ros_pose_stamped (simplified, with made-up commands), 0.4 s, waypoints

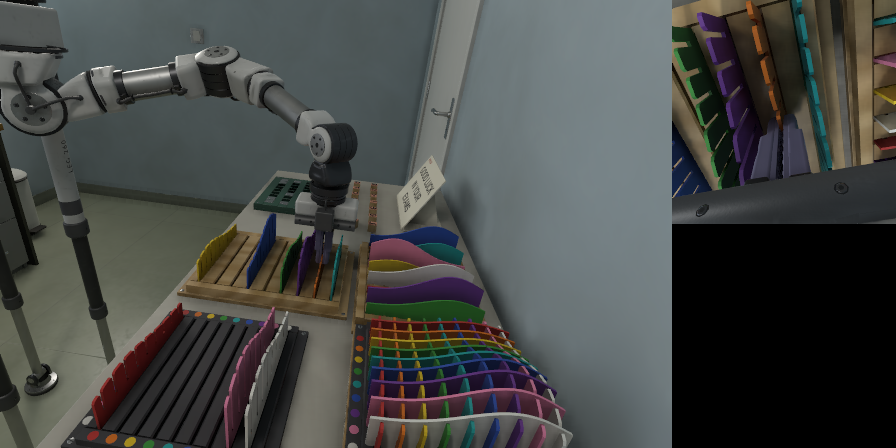R 838 -85 30, 0 1 -100, 100 -1 0, 2. Base. Camera 885 -706 397, -4 90 -43, 99 9 10
pose: {position: {x: 0.8376, y: -0.0850, z: 0.0301}, orientation: {x: -0.712, y: -0.703, z: -0.001, w: 0.002}}
gripper: {position: 0.0023}
base: {forward: 0.0000, left: 0.0000, turn_left: 0.000}

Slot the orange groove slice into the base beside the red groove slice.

pose: {position: {x: 0.8326, y: -0.0944, z: 0.1343}, orientation: {x: -0.741, y: -0.672, z: -0.002, w: 0.001}}
gripper: {position: 0.0000}
base: {forward: 0.0000, left: 0.0001, turn_left: 0.000}
